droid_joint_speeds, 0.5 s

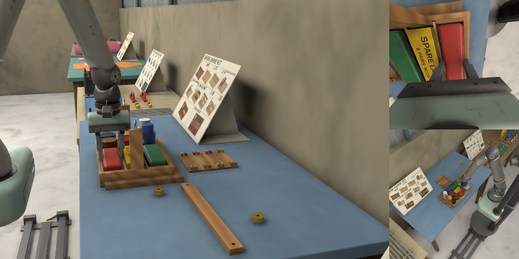R joints -14 20 13 137 -11 24 126, 345 146 54, 0 0 -100, -100 1 0, 46. Torso joints 517. Base. Camera 286 -946 441, 26 92 -28, 96 -27 0

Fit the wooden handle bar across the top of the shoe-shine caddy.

[0.02, -0.05, 0.02, 0.00, 0.03, 0.05, -0.03, 0.44, 0.000, 0.000, 0.000, 0.000]
